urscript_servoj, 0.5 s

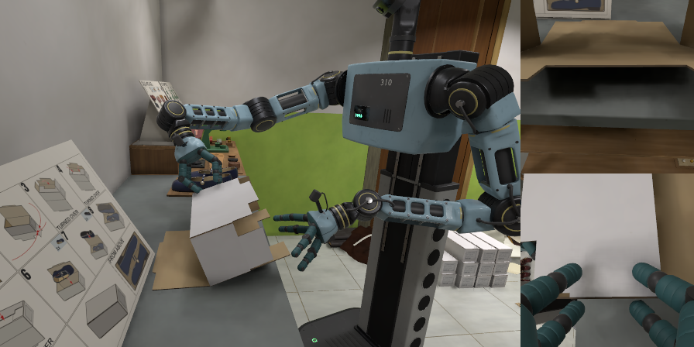R joints 65 18 -47 43 91 -100 45, 558 -107 133, -29 61 -74, 82 -24 -52, 40, tips 19 -28 131, 19 28 131, -19 28 131, -19 -28 131. L joints -24 18 -32 121 -36 -32 131, 424 68 26, 88 -26 -41, -28 -96 0, 112, tips 19 92 115, 19 -93 114, -19 -94 113, -19 95 113. Torso joints 682. Base. Camera 782 651 381, -43 -86 -26, -90 43 4
servoj([1.1314, 0.3104, -0.8153, 0.7563, 1.5907, -1.7405, 0.7845]) # right
rq_move(163) # right
set_thumb([0.019, -0.028, 0.131]) # right
set_index([0.019, 0.028, 0.131]) # right
set_middle([-0.019, 0.028, 0.131]) # right
set_ring([-0.019, -0.028, 0.131]) # right
servoj([-0.4178, 0.3070, -0.5669, 2.1054, -0.6265, -0.5579, 2.2833]) # left
rq_move(0) # left
set_thumb([0.019, 0.092, 0.115]) # left
set_index([0.019, -0.093, 0.114]) # left
set_middle([-0.019, -0.094, 0.113]) # left
set_ring([-0.019, 0.095, 0.113]) # left
set_torso([0.682])
set_base([0.000, 0.000, 0.0000])

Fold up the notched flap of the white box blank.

servoj([0.9999, 0.4523, -0.8063, 1.1492, 1.5433, -1.6295, 0.9056]) # right
rq_move(151) # right
set_index([0.019, 0.033, 0.132]) # right
set_middle([-0.019, 0.029, 0.131]) # right
set_ring([-0.019, -0.029, 0.131]) # right
servoj([-0.2797, 0.2605, -0.5952, 2.0040, -0.5865, -0.6047, 2.2798]) # left
set_thumb([0.019, 0.094, 0.112]) # left
set_index([0.019, -0.094, 0.112]) # left
set_middle([-0.019, -0.095, 0.112]) # left
set_ring([-0.019, 0.095, 0.112]) # left
set_base([0.000, 0.000, 0.0002])
